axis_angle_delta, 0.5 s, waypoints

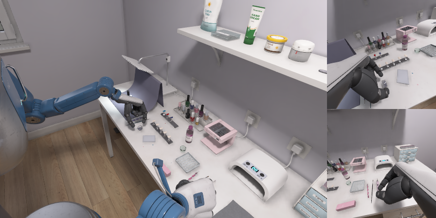R 571 -402 161, 26 56 -79, 91 -42 0, 0, tips 21 54 177, 23 78 178, 9 62 106, -14 57 94, -30 56 85. L 641 111 60, 0 -34 -94, -100 -1 0, 28, tips 21 -32 176, 21 -101 178, 9 -62 105, -14 -57 94, -30 -55 84. Camera 262 -666 779, 47 66 -59, 83 -56 3

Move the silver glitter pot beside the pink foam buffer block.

right position: 0.0 0.0 0.0; thumb: 0.0 0.0 0.0; index: 0.0 0.0 0.0; ring: 0.0 0.0 0.0; little: 0.0 0.0 0.1
left position: 1.0 0.2 -3.8; rotation: 0.80 0.12 -0.59 0.2; gripper: 2.8; thumb: 0.0 0.1 0.0; index: 0.0 0.0 0.0; middle: 0.0 0.0 0.0; ring: 0.0 0.0 0.0; little: 0.0 0.0 -0.1
